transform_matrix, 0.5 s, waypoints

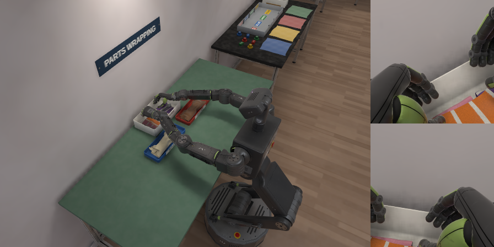R 791 -98 83, 41 51 -76, 91 -14 39, 27, tips 15 26 124, 21 68 126, 4 68 126, -12 68 122, -28 70 109. L 785 1 70, 38 -26 -89, -92 3 -40, 27, tips 15 -26 124, 21 -68 126, 4 -68 125, -13 -68 121, -28 -70 109. Base. Camera -171 995 1407, 38 -57 -73, -84 -54 -1
right matrix: -0.095 0.909 0.407 0.791 0.847 -0.142 0.513 -0.098 0.524 0.393 -0.756 0.083; gripper: 0.027; thumb: 0.015 0.026 0.124; index: 0.021 0.068 0.126; middle: 0.004 0.068 0.126; ring: -0.012 0.068 0.122; little: -0.028 0.070 0.109
left matrix: -0.131 -0.916 0.380 0.785 -0.966 0.031 -0.257 0.001 0.223 -0.401 -0.888 0.070; gripper: 0.027; thumb: 0.015 -0.026 0.124; index: 0.021 -0.068 0.126; middle: 0.004 -0.068 0.125; ring: -0.013 -0.068 0.121; little: -0.028 -0.070 0.109
base: 0.000 0.000 0.000

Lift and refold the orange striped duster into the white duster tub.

right matrix: -0.066 0.991 0.115 0.699 0.938 0.022 0.345 -0.135 0.340 0.130 -0.931 0.172; gripper: 0.028; thumb: 0.016 0.025 0.124; index: 0.021 0.069 0.126; ring: -0.012 0.069 0.122
left matrix: -0.076 -0.992 0.097 0.700 -0.959 0.046 -0.279 0.069 0.272 -0.114 -0.955 0.162; gripper: 0.028; index: 0.021 -0.068 0.125; middle: 0.004 -0.068 0.126; little: -0.027 -0.069 0.109
